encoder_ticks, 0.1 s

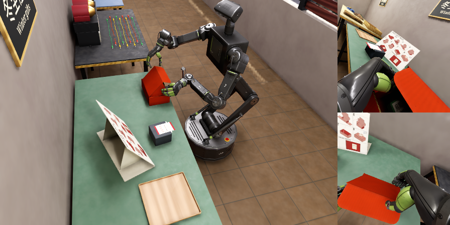R joints 66 20 -44 99 44 -101 63, 542 -54 231, -7 27 -96, 99 -9 -10, 54, tips 15 12 124, 21 81 125, 4 81 125, -12 82 122, -28 84 110. L joints 30 22 -64 109 -47 -92 155, 531 107 123, 94 -23 -24, -27 -95 -13, 0, tips 15 -37 124, 21 -52 126, 3 -51 126, -12 -48 121, -27 -49 109. Torso joints 381. Base. Camera 952 1419 1198, -25 -69 -68, -95 31 3
2802,2270,1549,3173,2550,896,2762,54,15,12,124,21,81,125,4,81,125,-12,82,122,-28,84,110,2386,2297,1317,3290,1509,996,3811,0,15,-37,124,21,-52,126,3,-51,126,-12,-48,121,-27,-49,109,381,0,0,2048

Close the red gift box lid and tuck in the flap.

2813,2234,1533,3100,2585,910,2695,54,15,12,124,21,82,125,4,81,125,-12,82,122,-28,84,110,2386,2297,1316,3287,1511,997,3809,0,15,-47,121,20,-42,122,3,-51,125,-12,-48,121,-27,-49,109,381,0,0,2048
